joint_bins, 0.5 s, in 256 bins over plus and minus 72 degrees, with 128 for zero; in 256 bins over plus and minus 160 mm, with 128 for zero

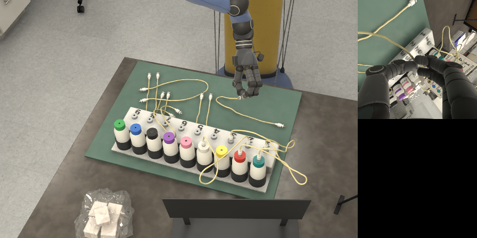R joints 96 29 -103 110 -63 -40 129, 882 -26 180, 69 9 -72, 57 55 61, 0, tips 0 -13 159, 15 3 160, -15 10 160. Torso joints 786. Base. Camera 2120 -38 1548, -63 -13 -77, -10 99 -8

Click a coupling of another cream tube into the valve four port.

116 140 133 133 148 105 159 0 128 128 128 128 128 128 128 128 128 130 128 128 128
